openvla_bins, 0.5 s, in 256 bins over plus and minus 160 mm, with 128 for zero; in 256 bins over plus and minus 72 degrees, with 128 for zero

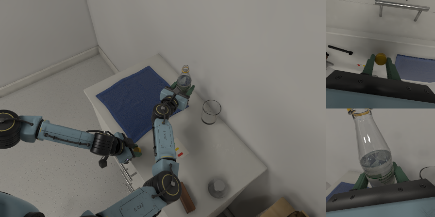R 96 -102 1108, 50 -61 61, 86 42 -28, 58. L -109 173 1051, 48 24 84, -46 -74 48, 31. Camera 1006, 1 -55 -83

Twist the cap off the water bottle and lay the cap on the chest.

128 128 128 128 128 128 127 127 138 143 128 127 129 66
